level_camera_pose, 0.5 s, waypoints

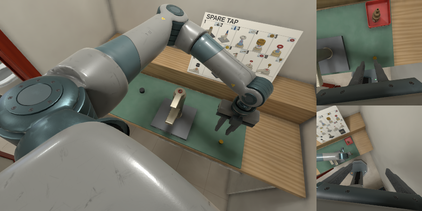R 416 -57 93, 12 99 -7, 54 -12 -83, 128. L 281 590 271, -1 100 0, 91 1 -41, 35. Base. Head 44 56. Camera 719, 0 83 56, 100 0 0
R604486273512599493554488417128 L570647318499600500591501459035 B500500500 E500500

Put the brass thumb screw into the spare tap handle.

L576665313500600500591500459035 E499500
